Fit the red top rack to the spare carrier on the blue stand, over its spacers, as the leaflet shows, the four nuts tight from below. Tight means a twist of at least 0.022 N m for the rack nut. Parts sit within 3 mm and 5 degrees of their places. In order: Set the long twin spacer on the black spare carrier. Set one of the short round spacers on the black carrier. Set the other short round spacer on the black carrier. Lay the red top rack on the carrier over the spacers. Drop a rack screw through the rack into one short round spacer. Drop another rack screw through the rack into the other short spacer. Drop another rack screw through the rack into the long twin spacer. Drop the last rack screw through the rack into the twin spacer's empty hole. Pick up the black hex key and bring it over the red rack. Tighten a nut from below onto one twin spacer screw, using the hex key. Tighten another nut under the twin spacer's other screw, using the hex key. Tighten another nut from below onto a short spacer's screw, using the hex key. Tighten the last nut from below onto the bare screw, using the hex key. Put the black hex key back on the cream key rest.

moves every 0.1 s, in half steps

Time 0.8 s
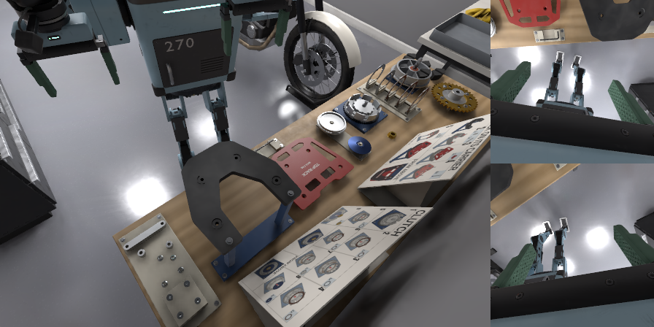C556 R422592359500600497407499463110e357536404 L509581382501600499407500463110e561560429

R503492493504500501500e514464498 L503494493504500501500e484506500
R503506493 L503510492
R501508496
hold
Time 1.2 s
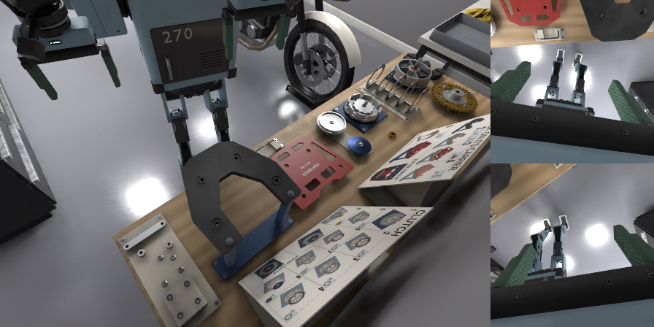C556 R422593357499600499407499463110e360532402 L510583381500600501407500463110e559562428

L498492502
R498494502500500500500
R500498502 B501499501
B503495504
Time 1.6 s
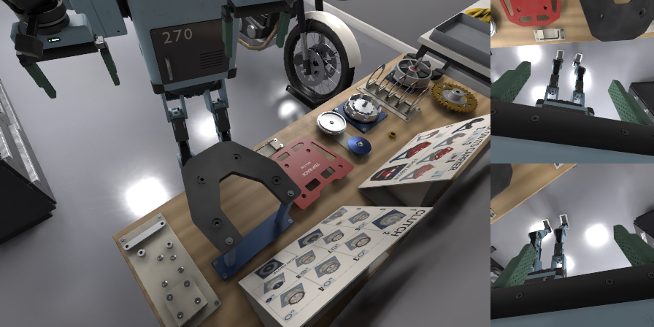C556 R422592358499600499407499463110e359532402 L510582381500600500407500462110e559561428

B506490508
B509485513
B513480518
B516475521
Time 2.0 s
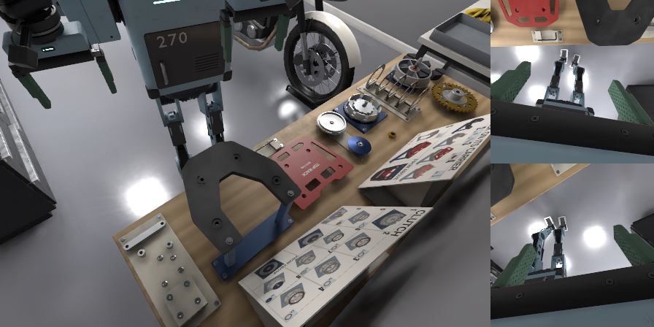C556 R422592349499600499409499458110e358531393 L509582376500600500409500458110e556561427

B518472524
B520469527
B521467529
B522465530
